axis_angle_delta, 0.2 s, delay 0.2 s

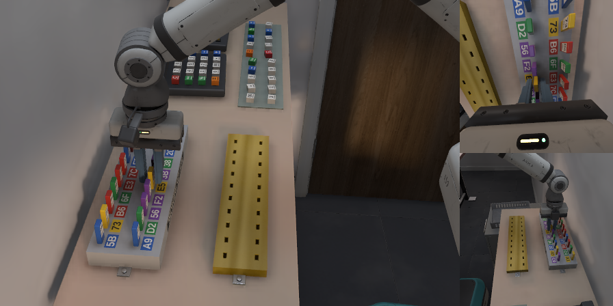R 699 76 27, 0 0 -100, 100 5 0, 16. Camera 498 773 636, 8 -78 -62, -99 -12 3

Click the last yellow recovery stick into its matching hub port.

position: 0.0 0.0 1.6; rotation: -0.09 -1.00 0.04 0.3; gripper: 2.3
